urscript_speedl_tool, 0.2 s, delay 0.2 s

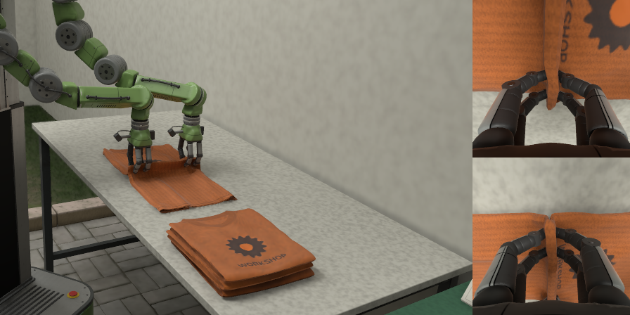R -282 731 1844, 0 100 0, -52 0 86, 4, tips 18 -10 145, 18 9 145, -18 10 144, -18 -10 144. L -114 731 1943, 0 100 0, -52 0 86, 4, tips 19 10 145, 18 -10 145, -18 -10 145, -18 10 145. Base. Camera 775, 3 34 94, 100 -8 0

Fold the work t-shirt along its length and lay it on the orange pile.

speedl(in_tool([-0.002, -0.075, -0.068, 0.00, 0.00, 0.00]), a=5) # right
rq_move(255) # right
set_thumb([0.000, 0.000, 0.000]) # right
set_index([0.000, 0.000, 0.000]) # right
set_middle([0.000, 0.000, 0.000]) # right
set_ring([0.000, 0.000, 0.000]) # right
speedl(in_tool([0.001, -0.075, -0.067, 0.00, 0.00, 0.00]), a=5) # left
rq_move(255) # left
set_thumb([0.000, 0.000, 0.000]) # left
set_index([0.000, 0.000, 0.000]) # left
set_middle([0.000, 0.000, 0.000]) # left
set_ring([0.000, 0.000, 0.000]) # left
set_base([0.000, 0.000, 0.00])
